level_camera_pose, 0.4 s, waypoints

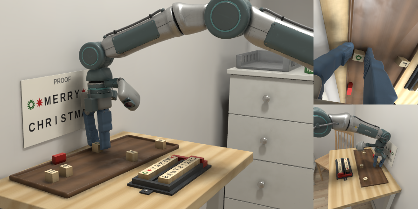R -143 368 1243, 8 100 -6, 75 -10 -65, 30. Camera 394, 0 20 98, 100 -1 0
R464592561508600494575490435030

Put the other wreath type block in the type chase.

R464592561507600494575490435015
